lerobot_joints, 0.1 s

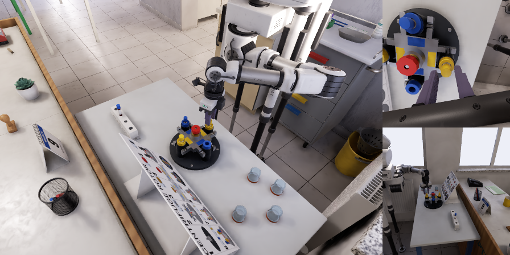R joints -88 97 77 144 76 92 22, 513 75 142, 1 1 -100, -98 -19 -1, 30. Torso joints 610. Base. Camera 1035 432 774, -51 -44 -74, -68 74 2
{"j1.pos": -88.4, "j2.pos": 97.1, "j3.pos": 76.6, "j4.pos": 144.0, "j5.pos": 75.7, "j6.pos": 92.0, "j7.pos": 22.2, "grip.pos": 27, "t1.pos": 610.4, "forward.pos": 0.0, "left.pos": 0.0, "turn_left.pos": 0.0}

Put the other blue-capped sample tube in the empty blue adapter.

{"j1.pos": -83.1, "j2.pos": 99.7, "j3.pos": 73.2, "j4.pos": 141.5, "j5.pos": 71.3, "j6.pos": 92.5, "j7.pos": 18.7, "grip.pos": 27, "t1.pos": 610.4, "forward.pos": -0.1, "left.pos": 0.2, "turn_left.pos": 0.0}
